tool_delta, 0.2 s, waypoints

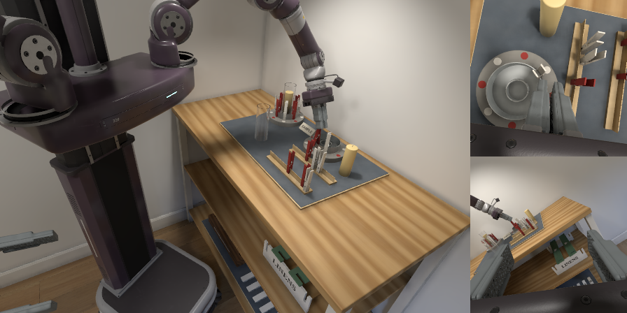R -279 389 245, 93 7 36, 31 38 -87, 94. L 309 454 846, 21 89 -42, -89 0 -45, 7. Base. Camera 1408, 1 57 82, 100 -2 0

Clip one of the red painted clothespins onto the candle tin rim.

L494499512500500500493 B500500500
